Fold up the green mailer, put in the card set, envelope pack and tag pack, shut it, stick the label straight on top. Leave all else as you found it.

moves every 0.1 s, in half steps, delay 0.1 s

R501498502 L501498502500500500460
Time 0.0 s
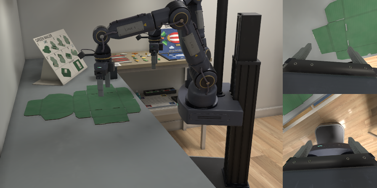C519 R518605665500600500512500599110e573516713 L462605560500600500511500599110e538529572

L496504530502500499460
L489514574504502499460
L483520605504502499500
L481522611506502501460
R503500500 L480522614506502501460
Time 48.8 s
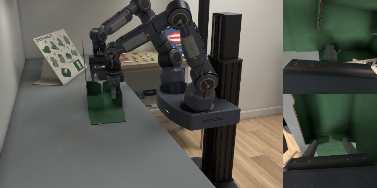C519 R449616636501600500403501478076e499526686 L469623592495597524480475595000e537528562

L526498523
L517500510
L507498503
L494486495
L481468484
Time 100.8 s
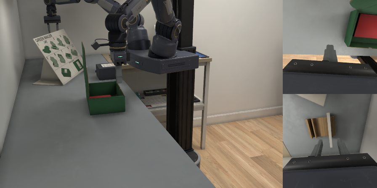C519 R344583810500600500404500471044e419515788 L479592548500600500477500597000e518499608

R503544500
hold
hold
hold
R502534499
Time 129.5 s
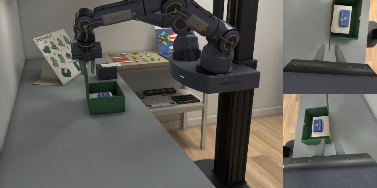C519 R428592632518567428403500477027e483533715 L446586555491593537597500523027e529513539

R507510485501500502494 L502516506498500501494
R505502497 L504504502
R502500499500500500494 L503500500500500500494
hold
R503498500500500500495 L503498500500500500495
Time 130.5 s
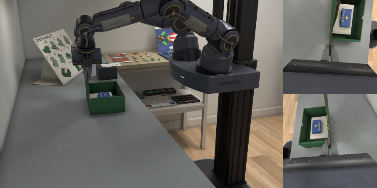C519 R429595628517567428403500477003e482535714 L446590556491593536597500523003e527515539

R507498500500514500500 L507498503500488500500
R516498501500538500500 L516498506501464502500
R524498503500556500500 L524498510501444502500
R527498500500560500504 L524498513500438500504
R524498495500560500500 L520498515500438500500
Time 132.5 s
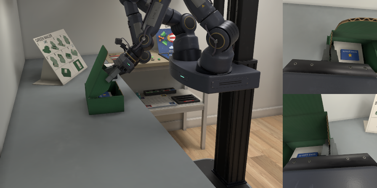C519 R449603624405522477476500597002e485517656 L465599572423562483478501598002e533493611

L506506498496502505500
hold
hold
hold
L512488504500500497500
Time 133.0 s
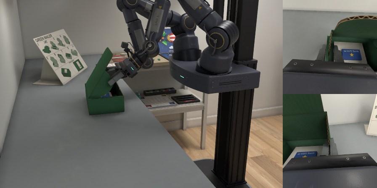C519 R450604624405520476475499597002e485519654 L465599572422560482479502598022e532495613

L542460514499502496500
L557436526494510487500
L546432531484526477500
L527436532477538467500
L515440528473544462500
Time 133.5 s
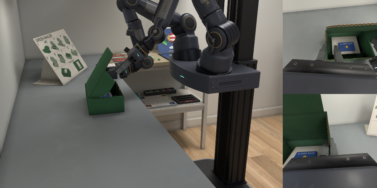C519 R450604623405519476475499597002e485519654 L475587577428568487492511599022e548482609

L511442526472546461500
L509440523471546462500
L507440520472544464518
L501446522473544465500
L490454524475548468500
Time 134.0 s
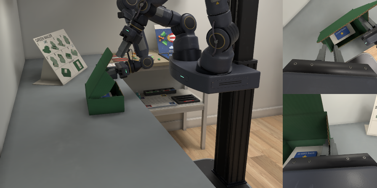C519 R450604623405519476475499597002e485519654 L476571584451587492539530587022e565471579

L474468526478552472500
L457478523480556475500
L445486522482558478500
L437488522483558480500
L433490520483560480500
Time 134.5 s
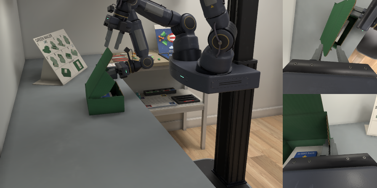C519 R450604623405519476475499597002e485519654 L464564590471595494585529545040e551477574

L446490516487550485500
L471494508493528493500
hold
hold
L503498500
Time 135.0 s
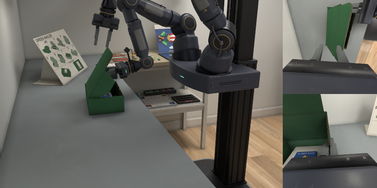C519 R450604623405519476475499597002e485519654 L456563592477597495595524522040e542482575

hold
L501506502500500500510
L501524504
L503540505500500497522e484510512
L512544506501500494500
L517542507501500492500
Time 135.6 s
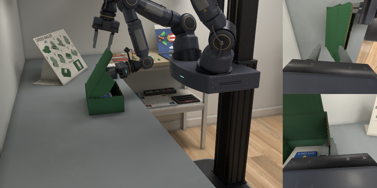C519 R450604623405519476475499597002e485519654 L456568593477597495595523522060e541483576

R500500500500500500500 L522546507501500492500
L518550505501500492500
R500498500 L512554504503500490500
L504554499502500489500
L496552498504500488497
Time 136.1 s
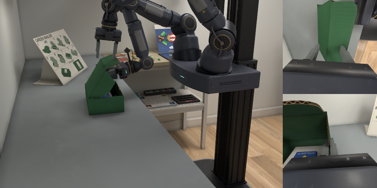C519 R450604623405518476475499597002e485520654 L460579594486599497596515522063e536486576

L489546498504500485494
L483544497504500485500
R504498499499500498520 L482538495502498489494
L490522497
L497508500500500500494
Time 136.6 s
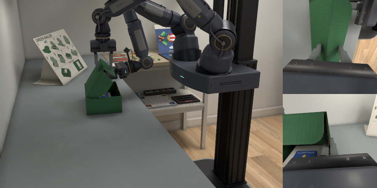C519 R449604623405519477476498597002e485519654 L457591593500600500597500523051e525496576

hold
L503502500501500502494
hold
L503500500500500500496
hold
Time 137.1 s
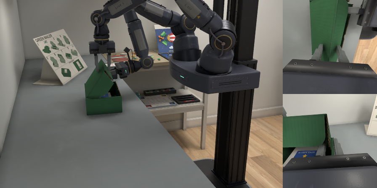C519 R450604623405519476475499597022e485519654 L457591593499600500597500523041e525496576

R515496504
R552488515503498500500
R577482522513494501500
R563480524532486500500
R541482523546478499500 L506504501500498503500
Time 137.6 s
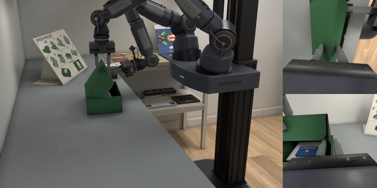C519 R459602626405521475473495596022e486518652 L457591593500600500597500522039e525496576

R522484521553476499500 L515512504497498510500
R511486519556476500500 L522522507495500518500
R505488518556476500500 L523528505495500523500
R503490518558476498500 L523528505494500529500
R500490517557476497500 L521530505494500526500
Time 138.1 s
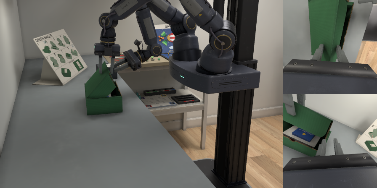C519 R465598632413537468453450572022e499499653 L461596594485599496596515522039e531490579

R499488520557474497500 L521530505494500526500
R499490520555474498500 L518530505494500526500
R499490520558474498500 L517526503495500521500
R499488520558476498500 L511514502498500511500
R499488520558476498500
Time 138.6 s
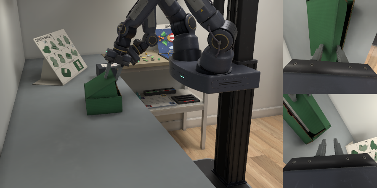C519 R464596636420553471440426530022e511487657 L465603595464593492591537521039e534487589

R499488520556476500500
R500490517546480499500
R501492509526488499500
R502496503
hold
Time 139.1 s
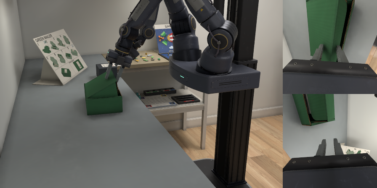C519 R464593641425564482438423486022e524479655 L465603596463593492590538521039e534487590

hold
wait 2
R502500499
R503500498
hold
hold
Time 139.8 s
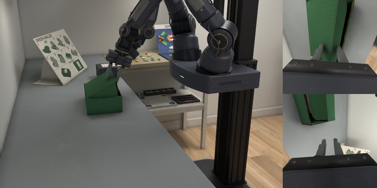C519 R464594641425564482437423486022e524480655 L465603596463593492590538521039e534487590

hold
L506510501
L511520502500500503500
L513526501498500504500
L511524502498498504536
L508514501
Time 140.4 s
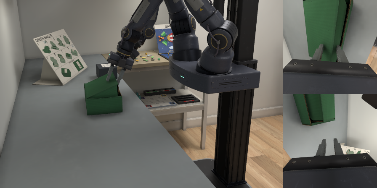C519 R464594641425564482437423486022e524480655 L467607596461592491590540520039e534488594

hold
L503500500
hold
hold
L501502502502500499500
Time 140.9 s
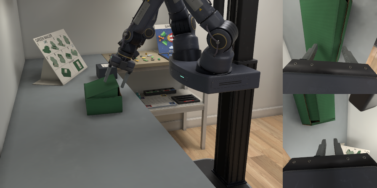C519 R464594640425564482437423486022e524480655 L467609596461592490589540521075e533489597

L502516503503502490500
L504528502505504479500
L506530501505502477500
L507526500505502479500
L507520503504502485500
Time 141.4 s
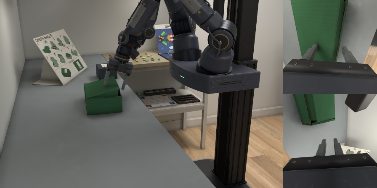C519 R464594640425564482437423486022e524480655 L468613596471596494593529521075e528493588

L506516501502500489500
L504514502
L503512500
hold
hold
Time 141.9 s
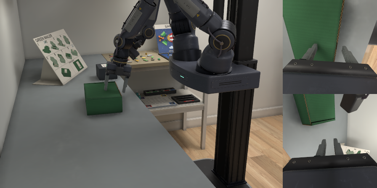C519 R464594640425564482437423486022e524480655 L468617596479598495595521521075e524496584

L503502500
hold
R501500509500500500520 L503494500
R501502546499496498500 L503458500
R502502589496490498500 L503424500
R505502611494488499500 L502438503
R505502611493488500500 L502476503
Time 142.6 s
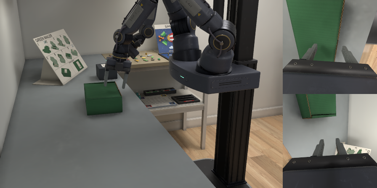C519 R464594650427565479437424485042e519479665 L468609596479598495595521521075e529492581

R503502608492488499500 L502498499
R503504608493488497500
R505504611494488499500
R507504610494488499500
R505502611494488499500
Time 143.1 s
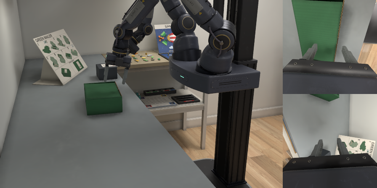C519 R464595683430563466439423483042e517481701 L469606597479598495596521521075e530491581

R506504609496488498500
R507504610495488496500
R507504607493488497500
R506504609494488499500e463540534
R506504599496488498500e463542531
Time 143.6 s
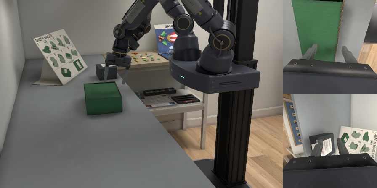C519 R465596713436562456439423481042e512488712 L469607597479598495596521521075e530491581

R505500560
R503498522
R502498499498500501500
hold
hold
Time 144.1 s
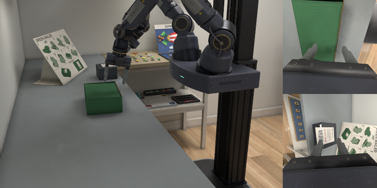C519 R466597724438562451439423480042e509492715 L469607597479598495596521521075e530491581

hold
hold
R502496496
L502498496
hold
hold
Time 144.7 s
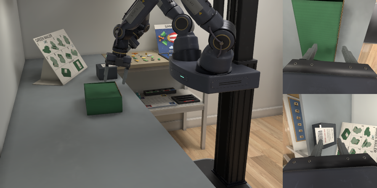C519 R466597723438562451439423480042e510492715 L469606596480598495596521521075e530491580

hold
R506518498495500518500
R512536499489502537500
R515546504485504545500
R514546502485504545500
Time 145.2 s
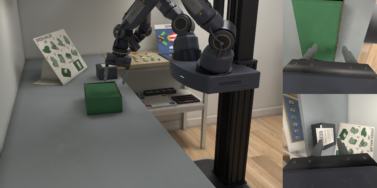C519 R467601723431552450449416483042e506499721 L469606596480598495596521521075e530491580

R507542500487504541500
R500538493489502537500
R486530483492502523500
R475518478
R477506482
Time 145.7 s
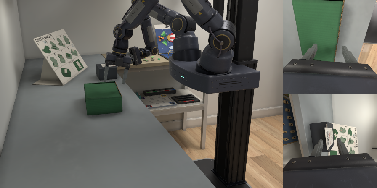C519 R466612722417520448480402495042e499526736 L469606596480598495596521521075e530491580

R488502489500500500494
hold
hold
R502498499503500500494
hold
